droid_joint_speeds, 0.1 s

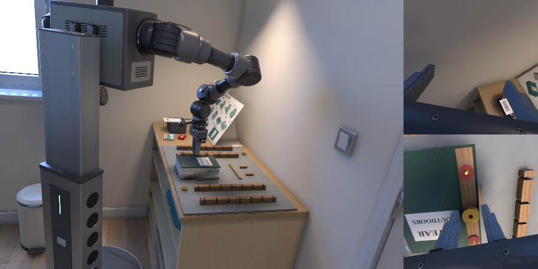R joints 77 40 -125 114 -52 -26 -159, 370 -287 95, 0 0 -100, 67 74 0, 33. L joints 26 -3 19 131 -31 -95 22, 585 342 435, 85 20 -49, 24 -97 2, 110. Torso joints 917. Base. Camera -857 -837 652, 87 37 -33, 43 -89 12

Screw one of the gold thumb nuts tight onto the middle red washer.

[0.00, -0.01, 0.00, 0.00, 0.00, 0.00, -0.04, 0.70, 0.00, 0.00, 0.00, 0.00, 0.00, 0.00, 0.00, 0.00, 0.000, 0.000, 0.000, 0.00]
